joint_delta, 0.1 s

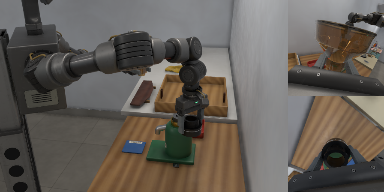R joints 119 44 -127 88 -75 20 -157, 554 -421 982, 0 0 -100, -96 -30 0, 76. L joints 43 39 -50 122 -22 -5 -116, 506 22 1050, 34 -94 0, -94 -34 0, 50. Torso joints 702. Base. Camera 134 -1313 1553, 24 88 -42, 96 -28 -2

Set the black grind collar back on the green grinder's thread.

R528458482532524525472490 L500500500500500500500490 B500500500
